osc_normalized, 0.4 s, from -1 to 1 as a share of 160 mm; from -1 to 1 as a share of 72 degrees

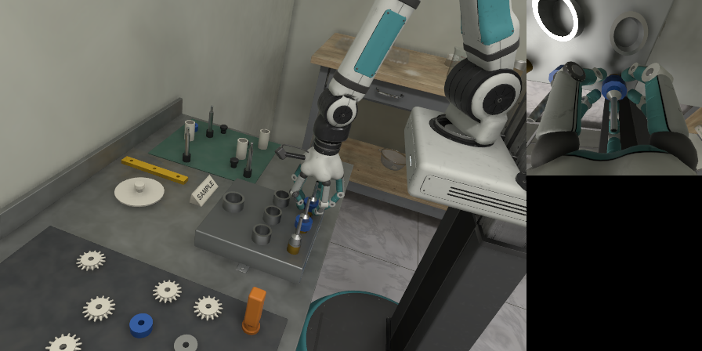R 345 133 82, 0 0 -100, -71 -70 0, 46, tips 0 -32 146, 29 -9 146, 18 25 146, -18 25 146, -30 -9 146. Base. Camera 329 923 638, 15 -82 -54, -95 -27 15

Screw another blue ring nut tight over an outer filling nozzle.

[-0.002, -0.002, 0.001, -0.001, 0.001, 0.150, 0.41, 0.000, 0.006, -0.002, 0.000, 0.000, 0.000, 0.002, -0.004, 0.006, 0.000, 0.000, 0.000, 0.000, 0.000, 0.000, 0.000, 0.000, 0.000]
